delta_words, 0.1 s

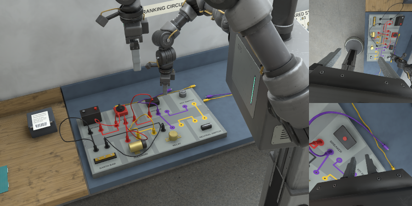R -2 1038 1383, -5 100 8, 7 -8 99, 28. L -86 546 904, 0 100 0, -12 0 99, 110. Base. Camera 1135, -3 63 78, 100 5 0

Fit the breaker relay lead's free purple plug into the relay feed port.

R left 3 down 6 away 28 tipaway 1 ccw 10 tipright 16 L right 0 B500500500
